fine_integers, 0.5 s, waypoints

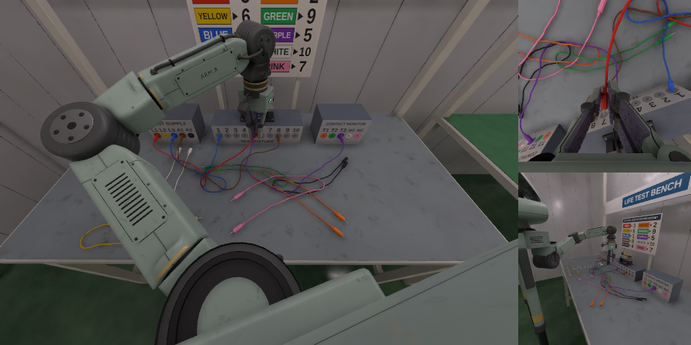R 667 -158 159, 0 -1 -100, 68 73 0, 11. Base. Head -18 52. Camera 227 -24 527, 59 -19 -79, -31 -95 0
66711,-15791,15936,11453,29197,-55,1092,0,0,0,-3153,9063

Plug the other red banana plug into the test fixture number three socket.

70499,-7920,12772,5090,30990,24,6,5,-2,-1,-3151,9063
